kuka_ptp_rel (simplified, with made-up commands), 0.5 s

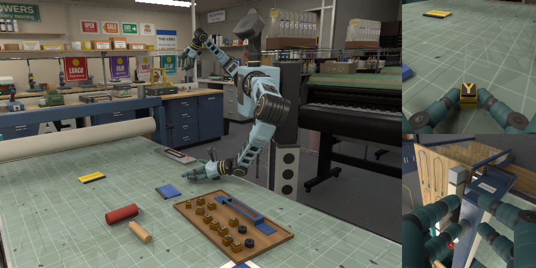R joints 147 80 -101 115 88 -108 -113, 420 -402 454, 52 -24 -82, -63 54 -56, 18, tips 19 -17 131, 19 17 131, -19 17 131, -19 -17 131. L joints 2 86 -74 120 -91 -51 -124, 365 280 34, 90 -36 -24, -37 -93 0, 112, tips 19 92 115, 19 -92 115, -19 -16 132, -19 15 132. Torso joints 719. Base. Camera 318 1441 514, 0 -97 -26, -100 1 -3

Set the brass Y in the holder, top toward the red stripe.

R: GRIP(18.1)
L: SET_middle({middle_x 0.0, middle_y -20.9, middle_z 3.0})
L: SET_ring({ring_x 0.0, ring_y 19.8, ring_z 3.0})
